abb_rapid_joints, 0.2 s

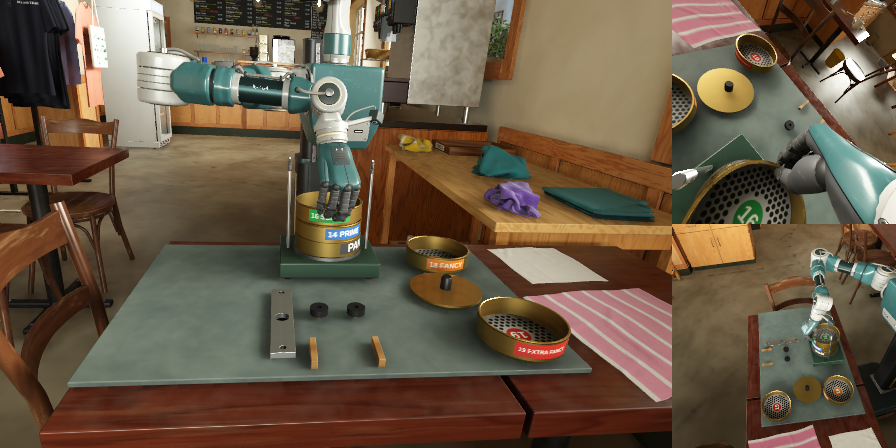R joints 95 50 -96 125 71 -79 72, 445 -90 154, -26 -2 -96, 96 10 -26, 0, tips 15 42 124, 22 54 126, 4 53 125, -12 47 121, -28 50 109. Torso joints 622. Base. Camera 1225 -332 412, -90 27 -33, 27 96 6
MoveAbsJ [95.0,49.8,-96.0,125.2,70.7,-78.8,71.9], vmax, fine, tool0;
g_MoveTo 0.0;
Set_thumb [15.4,42.3,124.1];
Set_index [21.6,53.6,126.2];
Set_middle [4.4,52.9,125.0];
Set_ring [-12.0,47.1,121.4];
Set_little [-27.8,49.9,109.1];
Set_torso [621.6];
Set_base [0.0,0.0,0.0];

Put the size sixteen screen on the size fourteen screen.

MoveAbsJ [94.8,49.7,-96.1,125.1,70.7,-78.8,72.0], vmax, fine, tool0;
Set_thumb [16.4,53.3,120.1];
Set_index [20.6,46.6,123.2];
Set_middle [4.4,49.9,123.0];
Set_ring [-12.0,46.1,121.4];
Set_little [-27.7,49.8,109.1];
Set_base [0.0,-0.1,0.0];
